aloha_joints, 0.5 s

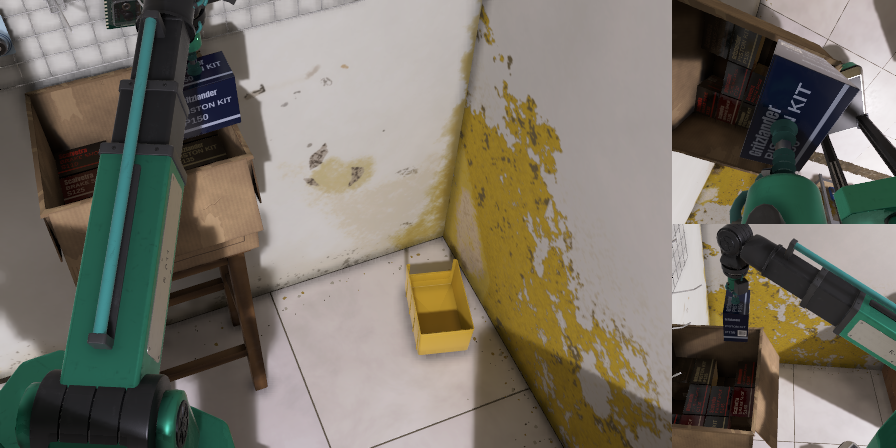R joints -21 105 79 89 0 -105 29, 634 224 1127, 0 0 -100, -13 -99 0, 0. Torso joints 643. Camera -177 -408 2026, 55 25 -80, 41 -91 -1
[-0.366, 1.839, 0.079, 0.089, 0.001, -1.834, 0.498, 0.00, 0.643]

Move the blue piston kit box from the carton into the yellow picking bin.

[-0.168, 1.783, 0.105, 0.114, 0.002, -1.779, 0.059, 0.00, 0.643]
